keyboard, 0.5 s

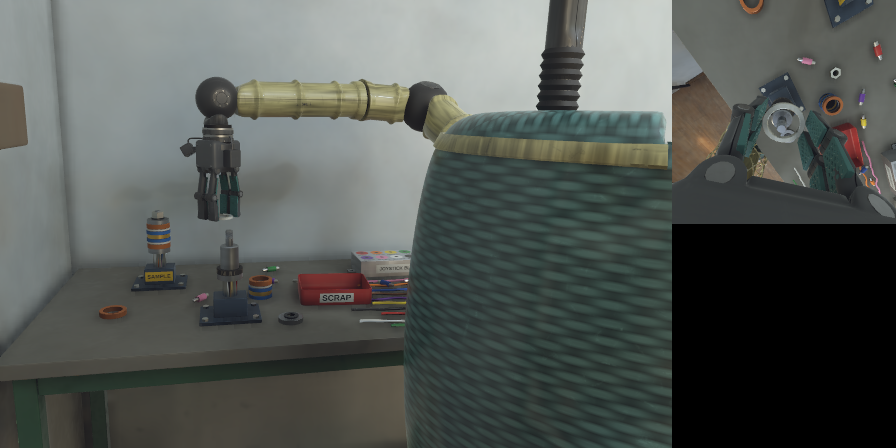R -243 198 1092, 0 100 0, 52 0 85, 52. Base. Camera 433, 1 20 98, 100 -3 0

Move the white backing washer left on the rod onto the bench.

> a102 f24 w44 x4
